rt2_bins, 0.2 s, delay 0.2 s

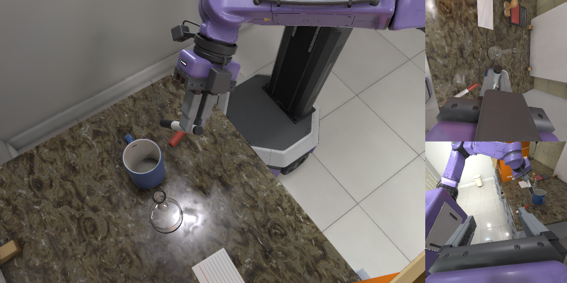R 352 -100 346, 5 91 -42, 100 -6 -2, 94. L 585 266 204, 54 31 -78, 84 -24 48, 15. Camera 745 528 754, -27 -35 -90, -82 58 3

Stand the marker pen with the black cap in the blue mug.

0 128 128 128 128 128 128 0 138 120 134 147 129 106 254
